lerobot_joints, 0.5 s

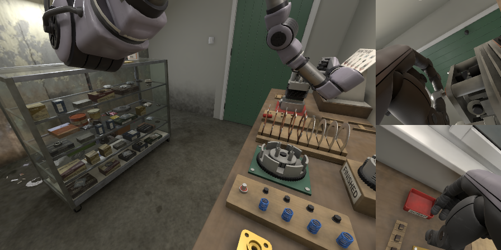R joints -6 14 126 10 -83 8, 431 -315 1087, 0 0 -100, 100 0 0, 24, tips 15 27 124, 22 66 126, 5 66 125, -11 41 66, -27 38 60. L joints 11 23 38 -61 -105 47, 222 638 1037, -95 33 0, -32 -91 -25, 4, tips 16 -31 108, 22 -55 111, 5 -45 63, -12 -43 56, -28 -40 51. Torso joints 662. Base. Camera 348 -409 1143, -61 65 -46, 73 69 1
{"right_j1.pos": -5.6, "right_j2.pos": 14.1, "right_j3.pos": 126.2, "right_j4.pos": 10.3, "right_j5.pos": -82.8, "right_j6.pos": 8.4, "right_grip.pos": 25, "right_thumb_x.pos": 14.7, "right_thumb_y.pos": 27.3, "right_thumb_z.pos": 124.3, "right_index_x.pos": 22.2, "right_index_y.pos": 66.3, "right_index_z.pos": 125.6, "right_middle_x.pos": 5.0, "right_middle_y.pos": 66.2, "right_middle_z.pos": 125.5, "right_ring_x.pos": -11.4, "right_ring_y.pos": 40.5, "right_ring_z.pos": 65.8, "right_little_x.pos": -27.1, "right_little_y.pos": 37.8, "right_little_z.pos": 59.5, "left_j1.pos": 10.7, "left_j2.pos": 23.1, "left_j3.pos": 38.1, "left_j4.pos": -61.3, "left_j5.pos": -105.2, "left_j6.pos": 47.3, "left_grip.pos": 4, "left_thumb_x.pos": 15.9, "left_thumb_y.pos": -31.5, "left_thumb_z.pos": 108.0, "left_index_x.pos": 21.6, "left_index_y.pos": -55.4, "left_index_z.pos": 110.5, "left_middle_x.pos": 5.0, "left_middle_y.pos": -44.6, "left_middle_z.pos": 63.1, "left_ring_x.pos": -11.8, "left_ring_y.pos": -43.1, "left_ring_z.pos": 56.0, "left_little_x.pos": -27.7, "left_little_y.pos": -39.8, "left_little_z.pos": 51.0, "t1.pos": 662.3, "forward.pos": 0.0, "left.pos": 0.0, "turn_left.pos": 0.0}

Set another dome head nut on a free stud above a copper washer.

{"right_j1.pos": -5.6, "right_j2.pos": 14.1, "right_j3.pos": 126.2, "right_j4.pos": 10.3, "right_j5.pos": -82.8, "right_j6.pos": 8.4, "right_grip.pos": 25, "right_thumb_x.pos": 14.8, "right_thumb_y.pos": 26.8, "right_thumb_z.pos": 124.6, "right_index_x.pos": 22.3, "right_index_y.pos": 66.2, "right_index_z.pos": 125.6, "right_middle_x.pos": 5.0, "right_middle_y.pos": 66.8, "right_middle_z.pos": 124.8, "right_ring_x.pos": -11.5, "right_ring_y.pos": 40.5, "right_ring_z.pos": 65.8, "right_little_x.pos": -27.4, "right_little_y.pos": 37.8, "right_little_z.pos": 58.7, "left_j1.pos": 11.6, "left_j2.pos": 22.8, "left_j3.pos": 35.8, "left_j4.pos": -61.4, "left_j5.pos": -104.5, "left_j6.pos": 48.7, "left_grip.pos": 0, "left_thumb_x.pos": 16.7, "left_thumb_y.pos": -36.9, "left_thumb_z.pos": 106.2, "left_index_x.pos": 20.6, "left_index_y.pos": -49.7, "left_index_z.pos": 107.6, "left_middle_x.pos": 5.0, "left_middle_y.pos": -44.3, "left_middle_z.pos": 63.7, "left_ring_x.pos": -11.7, "left_ring_y.pos": -43.2, "left_ring_z.pos": 56.0, "left_little_x.pos": -27.5, "left_little_y.pos": -39.9, "left_little_z.pos": 50.9, "t1.pos": 662.3, "forward.pos": -0.3, "left.pos": 0.2, "turn_left.pos": 0.0}
